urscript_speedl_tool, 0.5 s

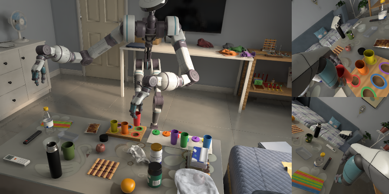R -778 613 1583, -1 100 -7, -20 -7 -98, 27, tips 21 25 153, 22 90 154, 9 54 93. L -41 766 1408, 0 100 0, 58 0 82, 45, tips 22 -24 153, 30 -90 155, 5 -90 155. Camera 967, 1 41 91, 100 -3 0

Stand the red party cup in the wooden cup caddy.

speedl(in_tool([0.000, 0.000, 0.000, 0.00, 0.00, 0.00]), a=5) # right
rq_move(198) # right
set_thumb([0.000, 0.000, 0.000]) # right
set_index([0.000, 0.000, 0.000]) # right
set_middle([0.000, 0.000, 0.000]) # right
speedl(in_tool([0.011, -0.003, 0.106, -0.01, -0.01, 0.01]), a=5) # left
rq_move(189) # left
set_thumb([0.000, 0.000, 0.000]) # left
set_index([0.000, 0.000, 0.000]) # left
set_middle([0.000, 0.000, 0.000]) # left
